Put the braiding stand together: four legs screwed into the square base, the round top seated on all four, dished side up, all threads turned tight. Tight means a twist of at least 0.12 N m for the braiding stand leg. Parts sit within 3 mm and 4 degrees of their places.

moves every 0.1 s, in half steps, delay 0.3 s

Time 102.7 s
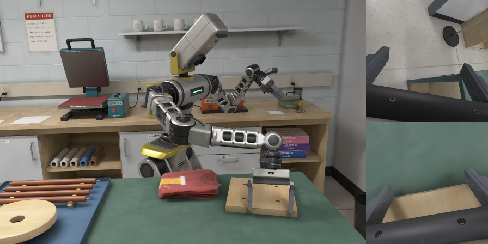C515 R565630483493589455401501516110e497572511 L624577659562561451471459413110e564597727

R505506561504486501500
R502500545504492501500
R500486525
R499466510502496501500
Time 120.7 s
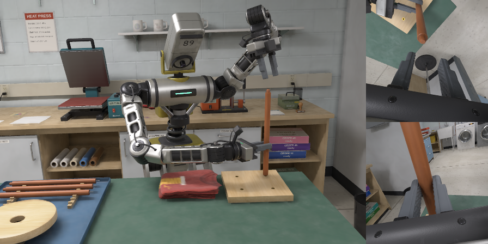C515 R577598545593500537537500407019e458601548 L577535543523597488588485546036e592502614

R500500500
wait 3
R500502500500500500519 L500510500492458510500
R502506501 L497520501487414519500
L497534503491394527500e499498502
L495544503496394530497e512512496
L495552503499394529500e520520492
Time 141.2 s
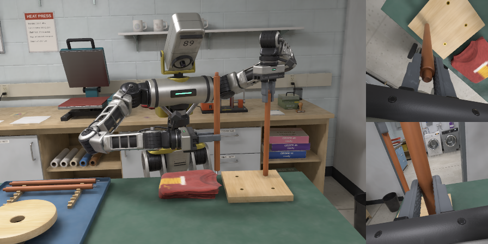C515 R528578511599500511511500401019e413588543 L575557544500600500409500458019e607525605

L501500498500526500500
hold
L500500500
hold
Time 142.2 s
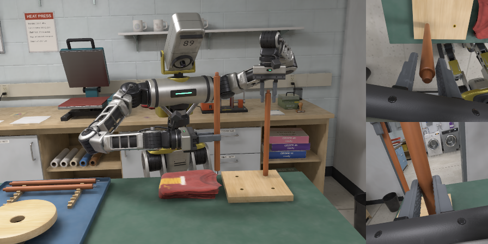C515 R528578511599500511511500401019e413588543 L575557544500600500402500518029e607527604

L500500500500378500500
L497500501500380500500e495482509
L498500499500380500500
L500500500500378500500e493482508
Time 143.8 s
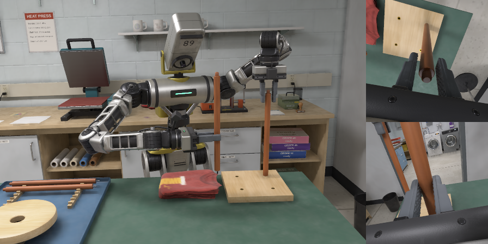C515 R528578511599500511511500401019e413588543 L575557544500600500599500513029e602513610

L500500500500380500500e498498499
L500500500500380500500
L500500500500378500500e503504499
L500500500500378500500
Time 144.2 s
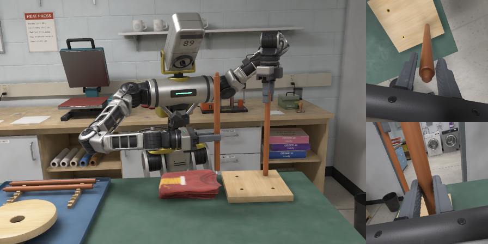C515 R528578511599500511511500401019e413588543 L575557544500600500542500591029e600510612

L500500500500380500500
L500500500500388500471e483478507
L500500500500428500500
hold
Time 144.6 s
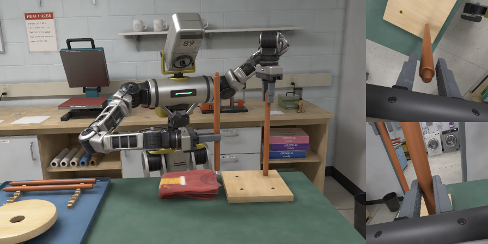C515 R528578511599500511511500401019e413588543 L575557544500600500455500589029e599509612

L500500500500496500500
hold
hold
L500500500500550500500
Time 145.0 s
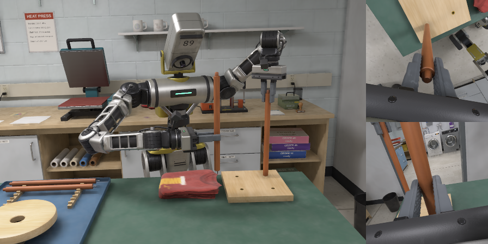C515 R528578511599500511511500401019e413588543 L575557544500600500422500562019e597507613

L500502500500600500500e517520493
L500502500500620500500
L500502500500620500500e515522492
L500502500500620500500
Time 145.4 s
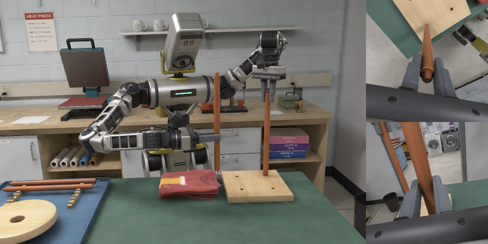C515 R528578511599500511511500401019e413588543 L575557544500600500439500579019e598508612

L500502500500622500500
L500502500500622500500e511520491
L500504500500620500500
L500504500500620500500e511518493
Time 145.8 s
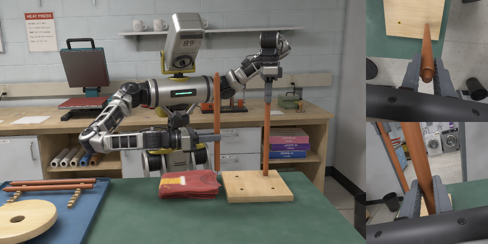C515 R528578511599500511511500401019e413588543 L575557544500600500535500594019e602514610

L500504500500622500500
L500504500500622500500
L500504500500620500500e507518492
L500504500500620500500
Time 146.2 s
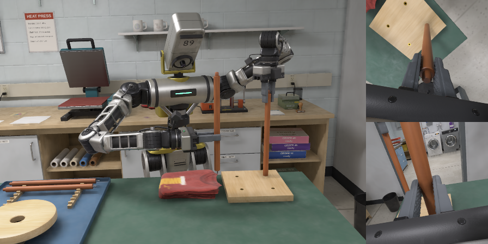C515 R528578511599500511511500401019e413588543 L575557544500600500595500531019e604518608

L500504500500622500500e505516491
L500504500500622500500
L500504500500620500500e504514493
L500504500500620500500
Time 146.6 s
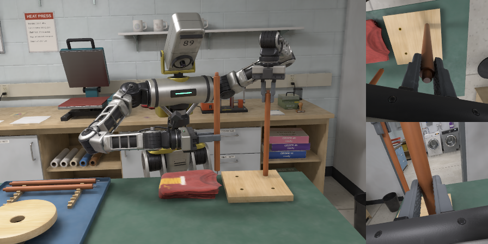C515 R528578511599500511511500401019e413588543 L575557544500600500589500455019e606521607

L500504500500622500500
L500504500500622500500e504512495
L500504500500622500500e499496502
L500504500500620500500
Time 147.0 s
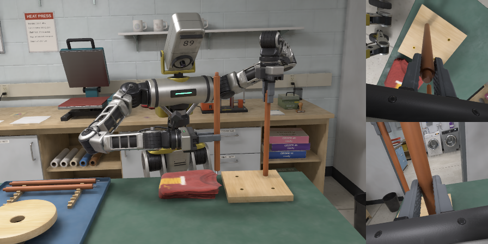C515 R528578511599500511511500401019e413588543 L575557544500600500521500402019e607525605

L500504500500620500500e501504498
L500504500500622500500e499496502
L500504500500622500500
L500504500500620500500e503510497
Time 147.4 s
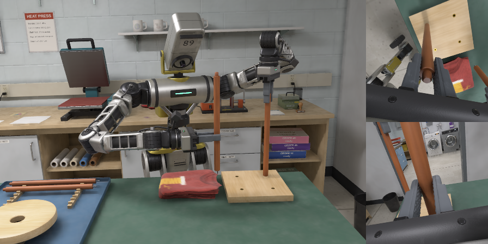C515 R528578511599500511511500401019e413588543 L575557544500600500428500430019e607526605

L500504500500612500510
L500502500500572500500
hold
L500500500500504500500
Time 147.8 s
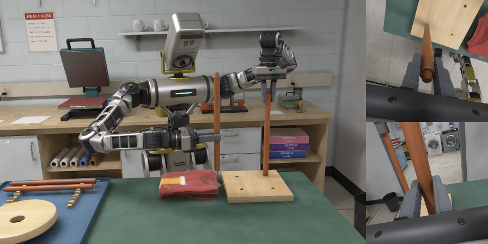C515 R528578511599500511511500401019e413588543 L575557544500600500401500510021e607527604

hold
hold
L500498500500450500500e498490506
L500498500500400500500
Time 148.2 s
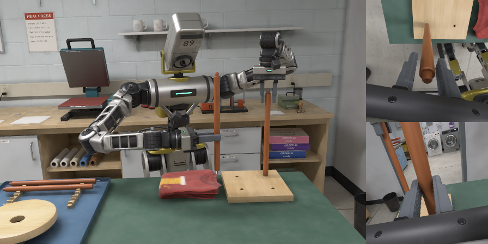C515 R528578511599500511511500401019e413588543 L575558544500600500402500522029e607528603

L500498500500380500500e497484509
L500500500500380500500
L500500500500380500500e495484509
L500500500500378500500
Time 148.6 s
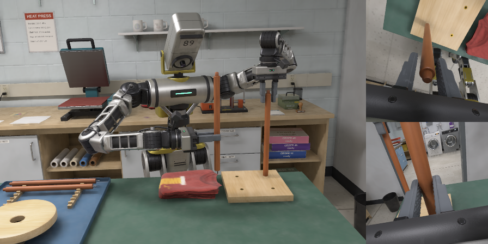C515 R528578511599500511511500401019e413588543 L575557544500600501403500476029e607527604

L500500500500378500500e495482509
L500500500500380500500
L498500499500380500500e493482508
L500500500500378500500
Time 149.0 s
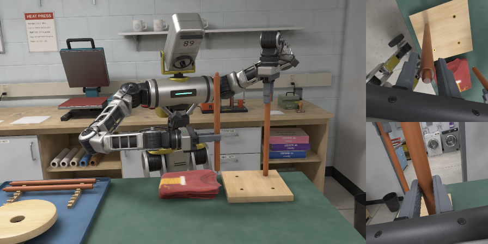C515 R528578511599500511511500401019e413588543 L575557544500600500469500405029e606522607

L500500500500378500500e491480508
L500500500500380500500
L500500500500380500500e491480508
L500500500502380501500
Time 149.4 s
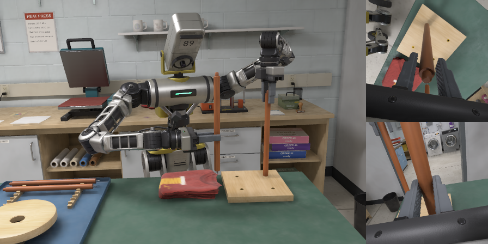C515 R528578511599500511511500401019e413588543 L575557544500600500555500417029e604519608

L500498500500378500500e489480509
L500500500500378500500
L499500502500380500500e486478510
L500500500500388500471
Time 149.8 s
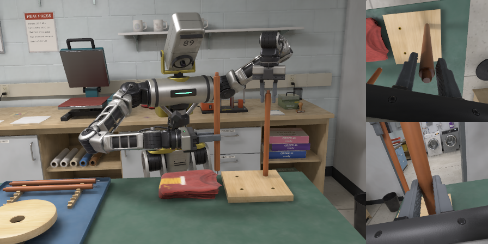C515 R528578511599500511511500401019e413588543 L575557544500600500598500479029e603516609

L500500500500428500500
L500500500
hold
hold
